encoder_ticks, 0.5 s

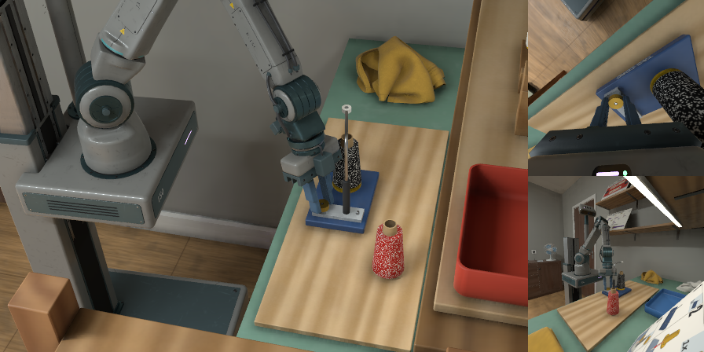R joints -26 30 -44 120 32 27 -5, 525 -111 906, 21 -15 -97, 56 83 -1, 25. Torso joints 494. Camera 733 -1210 1945, -21 73 -65, 97 22 -7
1757,2386,1549,3410,2413,2358,1989,25,494

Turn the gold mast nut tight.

1876,2346,1668,3418,2408,2340,1759,40,494
